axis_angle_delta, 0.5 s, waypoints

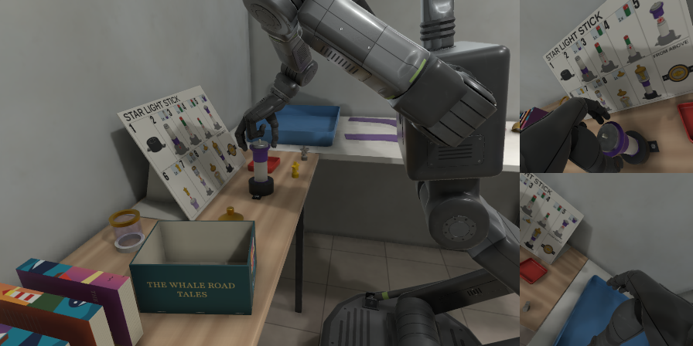R 375 -403 334, 0 0 -100, 100 0 0, 96, tips 15 -12 123, 21 106 124, 4 106 125, -13 107 122, -28 104 102. L 452 10 141, 0 -1 -100, -92 -39 0, 63, tips 15 -7 125, 24 -86 125, 6 -86 126, -10 -40 66, -21 -39 60. Base. Camera 197 812 415, 28 -88 -39, -96 -29 -3

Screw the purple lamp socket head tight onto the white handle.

right position: 0.0 0.0 0.0; rotation: -0.84 0.48 0.27 0.1
left position: -0.1 0.1 -0.1; rotation: 0.01 0.00 1.00 52.3; gripper: 5.5; thumb: 0.0 -0.4 0.0; index: 0.0 0.5 0.0; middle: 0.0 0.5 0.0; ring: 0.0 0.0 0.0; little: 0.0 0.0 0.0
